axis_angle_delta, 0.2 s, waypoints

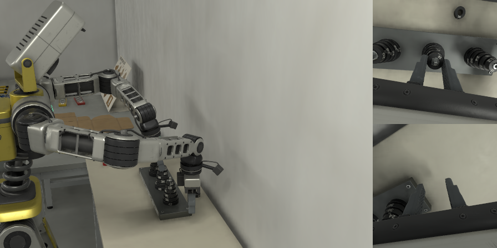R 496 -295 72, 0 0 -100, -28 -96 0, 40. L 469 -48 109, 24 -5 -97, -18 -98 1, 29. Base. Camera 51 -1527 813, 31 89 -33, 94 -33 0

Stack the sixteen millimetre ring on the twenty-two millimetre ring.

right position: 0.3 0.6 0.0
left position: 0.0 0.0 -0.1; rotation: 0.95 0.30 0.00 0.5; gripper: 4.4
